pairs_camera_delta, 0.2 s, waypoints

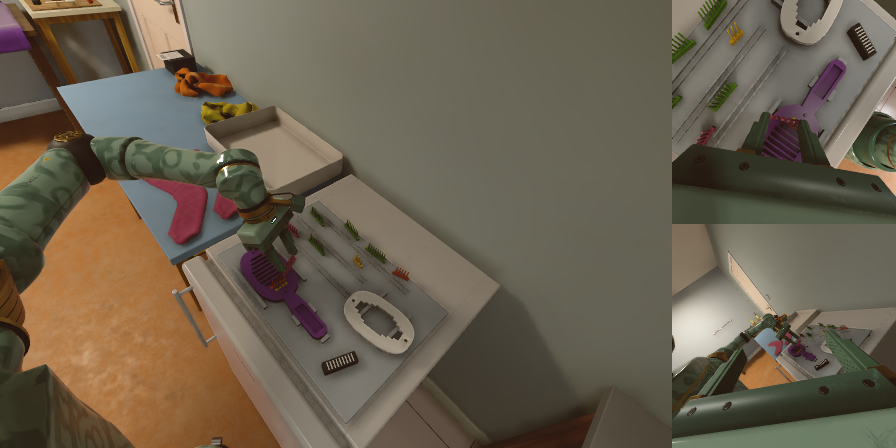R 121 252 164, -26 -70 67, 86 16 49, 110. L -107 72 652, 30 76 58, -40 65 -64, 39. Camera 613, 10 -67 -74

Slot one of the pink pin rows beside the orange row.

R: position x=+0 y=+0 z=+0 rotation rx=-0.1 ry=+0.1 rz=+0.0 | L: position x=-24 y=+5 z=-3 rotation rx=-2.0 ry=+12.2 rz=+13.6 grip=-8
